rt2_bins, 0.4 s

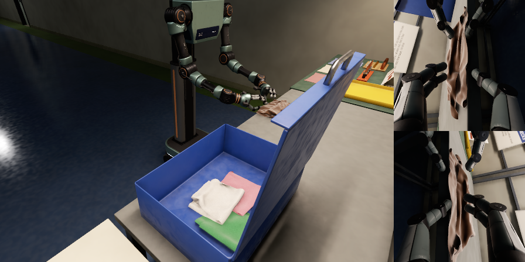R 611 -42 844, 74 64 -22, 28 0 96, 22, tips 0 -23 146, 12 16 147, -12 17 147. L 613 55 837, 73 -65 -21, -27 0 -96, 46, tips 0 32 145, 12 -31 147, -12 -31 147. Base. Camera 1165 -1262 1458, -56 63 -54, 74 67 0

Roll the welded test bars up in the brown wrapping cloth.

0 127 128 124 128 128 128 238 128 130 129 128 124 128 128 124 128 128 128 128 128 128 128 161 128 128 128 128 128 128 128 128 128 128 128 128
